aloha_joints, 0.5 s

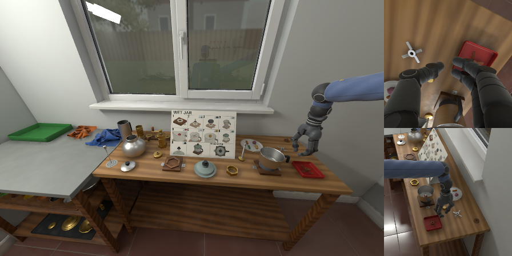R joints -23 121 1 95 -64 26 -74, 624 -759 78, -1 0 -100, -100 -3 1, 17, tips 0 -20 177, 15 19 178, -15 19 178. Torso joints 525. Base. Camera 144 -25 577, 86 -15 -49, -17 -98 -1
[-0.399, 2.105, 0.023, 1.654, -1.111, 0.453, -1.298, 0.11, 0.000, -0.020, 0.177, 0.015, 0.019, 0.178, -0.015, 0.019, 0.178, 0.525, 0.000, 0.000, 0.000]

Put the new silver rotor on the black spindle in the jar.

[-0.636, 2.233, 0.126, 1.459, -1.001, 0.574, -1.590, 0.11, 0.000, -0.020, 0.177, 0.015, 0.019, 0.178, -0.015, 0.019, 0.178, 0.524, 0.000, 0.000, 0.000]
